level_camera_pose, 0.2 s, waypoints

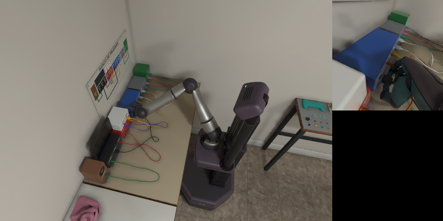R -235 1190 935, -40 91 10, 18 -3 98, 8, tips 18 30 106, 18 62 108, 7 45 65, -10 42 57, -22 41 52. Base. Camera 1220, 0 78 63, 100 0 0
R441797484460591510518497598008t500500500i500500500m500500500r500500500l500500500 B500500500

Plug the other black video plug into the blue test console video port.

R440797484459591510518497598004t500501499i501496498r500500499
